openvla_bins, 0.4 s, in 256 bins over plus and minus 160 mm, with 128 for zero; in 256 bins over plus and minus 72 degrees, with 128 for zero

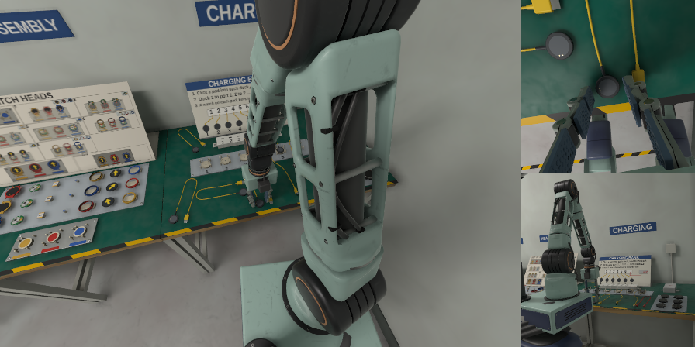R -3 95 702, 0 60 80, 94 -27 20, 43. Base. Camera 650, 0 -61 -79

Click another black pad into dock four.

127 132 133 127 128 128 79 128 128 128
